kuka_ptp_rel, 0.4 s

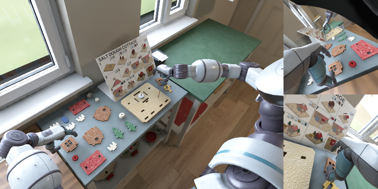R joints 74 53 -58 118 17 -82 75, 742 -260 33, 19 -6 -98, 93 -31 20, 43, tips 24 23 135, 30 119 154, 9 54 93. L joints 79 53 -38 63 110 -91 -86, 760 465 48, 1 -20 -98, -7 98 -20, 43, tips 24 -23 135, 30 -118 154, 8 -54 93. Torso joints 393. Base. Camera 226 533 926, 42 -50 -75, -72 -69 6

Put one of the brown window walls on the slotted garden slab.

R: GRIP(43.2)
L: PTP_REL {A1 -0.94, A2 -0.74, A3 -0.03, A4 -0.87, A5 -0.48, A6 0.80, A7 -0.48}
